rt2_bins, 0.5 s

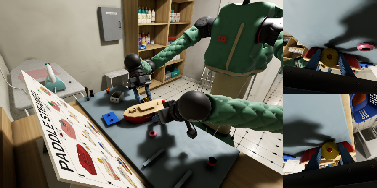R 869 -13 942, 12 65 -76, -98 18 0, 48. L 894 126 939, -13 -71 -70, 98 -18 -1, 48. Camera 1235 442 1300, -53 -70 -48, -80 60 1

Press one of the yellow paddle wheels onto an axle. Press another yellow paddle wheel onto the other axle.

0 129 133 128 128 128 128 165 127 124 128 128 128 128 166
